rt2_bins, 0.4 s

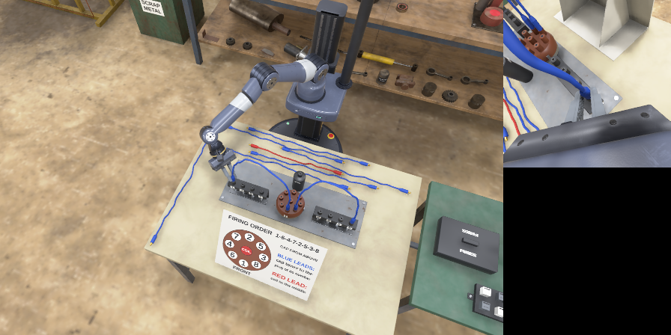R 697 -176 143, 33 56 -76, 86 -51 0, 15. Base. Camera 1329 211 1529, -45 -20 -87, -37 93 -3

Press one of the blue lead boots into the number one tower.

0 128 128 124 128 128 128 254 128 128 128
